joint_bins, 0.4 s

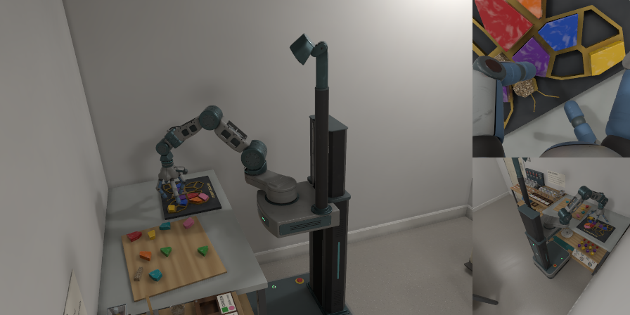R joints 61 -37 38 89 0 53 -34, 542 -327 65, 0 0 -100, 98 17 0, 60, tips 0 -40 158, 124 0 138, 0 40 158, -123 0 139. Torso joints 573. Base. Camera 544 1517 1042, -17 -90 -41, -97 22 -8

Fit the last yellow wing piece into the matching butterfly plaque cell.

107 107 131 123 126 131 48 95 128 128 128 128 128 128 128 128 128 128 128 127 128 128 128 128
